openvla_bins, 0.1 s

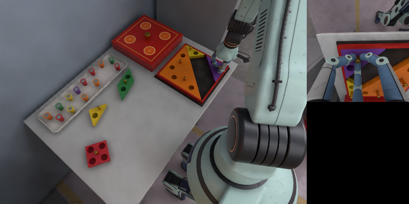R 315 -166 870, 2 47 88, -93 32 -15, 12, tips 0 -14 146, 12 7 146, -12 6 145. Base. Camera 1514, -1 -47 -88

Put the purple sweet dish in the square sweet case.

123 125 120 128 129 130 27 128 128 128 128 128 128 128 128 128 128 128 128
